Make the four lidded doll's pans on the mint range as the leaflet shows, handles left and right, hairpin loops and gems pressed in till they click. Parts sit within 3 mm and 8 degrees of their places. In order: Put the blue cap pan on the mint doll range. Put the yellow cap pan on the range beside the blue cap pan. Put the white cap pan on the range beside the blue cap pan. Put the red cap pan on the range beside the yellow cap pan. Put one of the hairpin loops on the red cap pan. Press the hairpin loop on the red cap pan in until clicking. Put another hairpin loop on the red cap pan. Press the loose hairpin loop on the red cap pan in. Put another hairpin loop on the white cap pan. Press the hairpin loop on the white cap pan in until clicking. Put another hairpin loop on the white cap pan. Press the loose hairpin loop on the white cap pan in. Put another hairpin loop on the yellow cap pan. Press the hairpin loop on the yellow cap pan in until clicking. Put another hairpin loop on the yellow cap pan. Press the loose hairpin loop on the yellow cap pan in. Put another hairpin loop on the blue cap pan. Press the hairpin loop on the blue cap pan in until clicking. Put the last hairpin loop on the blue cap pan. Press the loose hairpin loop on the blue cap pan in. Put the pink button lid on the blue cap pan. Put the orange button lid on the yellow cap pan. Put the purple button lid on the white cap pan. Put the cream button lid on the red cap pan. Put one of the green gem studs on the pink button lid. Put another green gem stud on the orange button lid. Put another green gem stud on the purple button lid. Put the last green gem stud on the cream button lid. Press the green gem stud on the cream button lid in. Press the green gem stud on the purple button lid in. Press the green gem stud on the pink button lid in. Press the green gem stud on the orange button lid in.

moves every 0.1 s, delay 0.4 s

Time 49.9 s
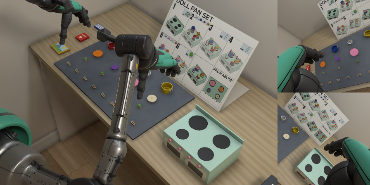C545 R509663423500600500559500581096t515488623i521606624m504606625r487607622l472604602e477660333 L448668486499600500442500418096t515512623i521394624m504394625r487393622l472396602e358645496

hold
Lm500502500
Li498500500m500519499r500511501l500502501
Li496500500m500544485r500542494l502524507
Li495500500m502555462r502564467l506554496
Lm502542456r503552448l507561468
Li498500500m502518468r502524456l504538454
Ll502512463
Lm500501494r500500495l500500483
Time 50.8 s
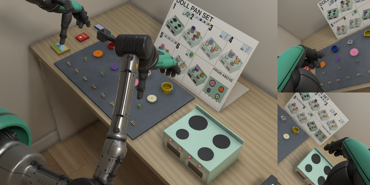C545 R509663423500600500559500581096t515488623i521606624m504606625r487607622l472604602e477660333 L448668486499600500442500418086t515512623i518395624m504427618r487422620l473410608e358645496

Li500501500m500500496r500499495l501500494
R500498500t500506501i500494501m500494500r500494500l500496502 L500498500t500494501i500506501
R500496500t500511501i500489501m500488500r500488500l500491504 L500497500t500489501i500511501
Rt500511501i500488501m500488500r500488500 L500497500t500488501i500515501
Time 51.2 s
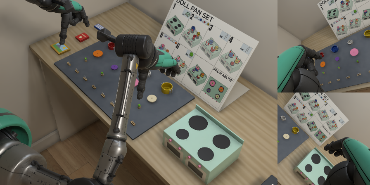C545 R509663423500600500559500581096t515488623i521606624m504606625r487607622l472604602e477660333 L448668486499600500442500418072t515512623i516395624m506456578r490461570l478461563e358645496

Rt500512500i500488500m500488500r500488500 L499498499t500487500i500507500
Rt500512500i500489500m500488500r500488500l501495503 Lt500494500i500506500
Rt500512500i500489500m500488500r500488500l501491503 Lt500495500
Rt500513500i500489500m500488500r500488500l501486503 Lt500495500i500507500m500500499r500500499
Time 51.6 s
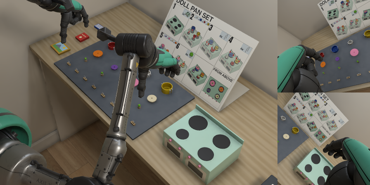C545 R509663423500600500559500581086t515496624i521597626m504598625r488598622l472598605e476659333 L448668486499600500442500418059t515504624i516404625m506456575r490460566l479461559e358644496

R499499500t500511500i500489500m500488500r500488500l500484501 L500499500t500498500i500501500r500500499
R499494499t500510500i500488500m500488500r500488500l500488500e499495498 L500495500r501500500e503503500
R499487498t500509500i500487500m500488500r500488500l500490500e496485496 L499487499r500500501e505503500
R499480498501500499500t500509500i500487500m500488500r500488500l500488500e493473494 L498480498501500499500i499499500m500500501e505499497
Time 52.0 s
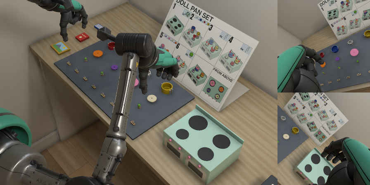C545 R509663423500600500559500581054t515512624i521581626m504581625r488581622l473587609e476659333 L448667486499600500442500418045t515494624i516413625m506456574r490460566l479461559e358644496

R498476498t500510500i500494500m500495500r500495500l500488500e492467493 L498476498e506496495
R498472499t500509500i500495500m500494500r500495500l500495500e491462494 L499472499e505490493
R499478499t500502499i500496499m500498499l500497500e493467496 L500478500e503489494
R501482500t501505498i500494498m500495499e495473497 L500483500e502490495
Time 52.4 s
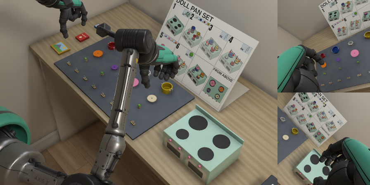C545 R509659423500600500559500581030t515523624i521568626m504568626r488568622l473573609e476656333 L447664486499600501442500418044t515493624i516413625m506456574r490460566l479461559e359645496

R501483501t501506498i500495498l500498500e496475497 L501484500e502490495
R501482500t500502501i500501501m500499501e496473497 L501482500e502489494
R500480500t500499500i500501500m500501500e495471497 L500480500e502487494
R499480500t500503499i500499500m500499500e495472498 L499481500e501488494
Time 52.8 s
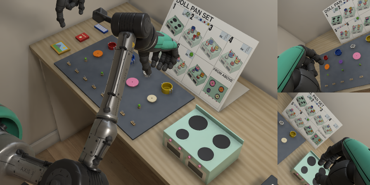C545 R508648422501600501559499581015t515531624i521560625m504561625r488562622l472564609e472641330 L447653485500600501442501418044t515493624i515412625m506456575r490460567l479461559e361641493

R499483500t499499500i500501500m500501500e496475498 L499484501e502490495
R501483501500500500500t499499501i500502501e497475498 L500483501e503490494
R502482501e497474499 L501482501e504490493
R501485501e498476499 L501486501e504493493
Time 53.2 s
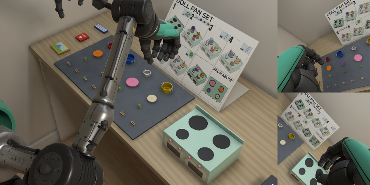C545 R508639422501600501559499581010t516534623i521558624m504560625r488561622l472563609e469626329 L447644485500600501442501418044t515493624i515412625m506456575r490460567l479461559e362635490

R500492500e499483499 L501493501500500501500e505500494
R500498501500500500500e500493500 Le504505495
hold
hold
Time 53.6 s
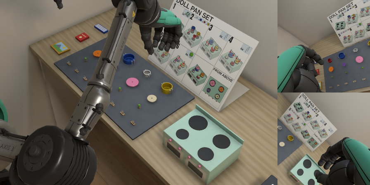C545 R509632423501600500559499581012t515533624i521560625m504561625r488561622l472563609e468617328 L447637486500600501442501418044t515493624i515412625m506456575r490460567l479461559e362632488

R500498500500500500500
hold
B501499498
B505495491
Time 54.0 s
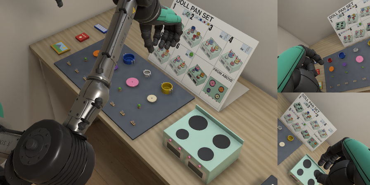C545 R509632423500600500559500581012t515533624i521560625m504561625r488561622l472563609e468613328 L448637486499600501442500418044t515493624i515412625m506456575r490460567l479461559e364633487

R501499500 B511488480
B517481469
B522475458
L505501499 B527469448
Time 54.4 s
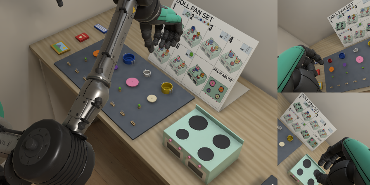C545 R509631422501600500559500581012t515533624i521560625m504561625r488561622l472563609e468613328 L448636485499600501442500419044t515493624i515412625m506456575r490460567l479461559e365632487

B531464440
B534461435
B535459431
B536458430
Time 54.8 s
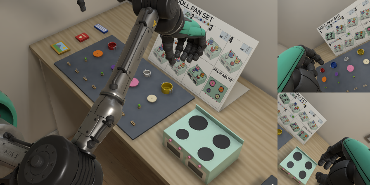C545 R524631408501600500567500574012t515533624i521560625m504561625r488561622l472563609e472613320 L470636477499600501433500425044t515493624i515412625m506456575r490460567l479461559e383632487

B536458431
B534460433
B531463438
B528467446
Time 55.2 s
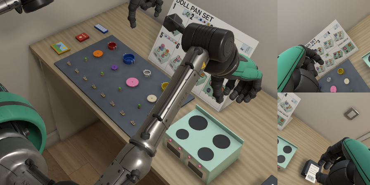C545 R547631376500600500581500559012t515533624i521560625m504561625r488561622l472563609e479613301 L508636455499600501420500440044t515493624i515412625m506456575r490460567l479461559e423632482

B524473455
B519479465
B513486476
B507493488
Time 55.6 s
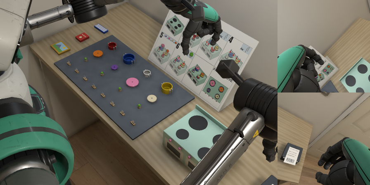C545 R565632337500600500591500541012t515533624i521560625m504561625r488561622l472563609e481613276 L543636422499600501409500458044t515493624i515412625m506456575r490460567l479461559e470632465

hold
hold
L498499502499500500500
hold
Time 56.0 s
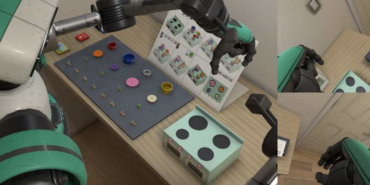C545 R569632323500600500594500534012t515533624i521560625m504561625r488561622l472563609e481613268 L554637409499600502406500465044t515493624i515412625m506456575r490460567l479461559e484632457

hold
hold
L499499500
hold
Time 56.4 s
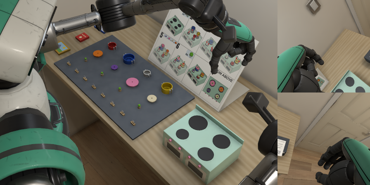C545 R568631323501600500594500534012t515533624i521560625m504561625r488561622l472563609e481613267 L553636410500600501406500465044t515493624i515412625m506456575r490460567l479461559e485632457

hold
hold
R501501499
R501503497501499500500
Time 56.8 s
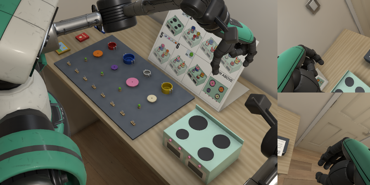C545 R568631323500600500594500534012t515533624i521560625m504561625r488561622l472563609e481613267 L553636409499600501406500465044t515493624i515412625m506456575r490460567l479461559e485632457

R502506494501498500500
R504510491502497500500
R506516489502495500500
R508522487503493501500
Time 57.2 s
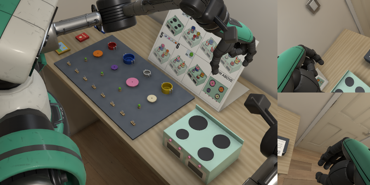C545 R568632323500600500594500534012t515533624i521560625m504561625r488561622l472563609e481613268 L553636409499600501406500465044t515493624i515412625m506456575r490460567l479461559e485632457

R509527485504492501500
R509533486504491500500
R509539489505490499500
R509545493505489499500
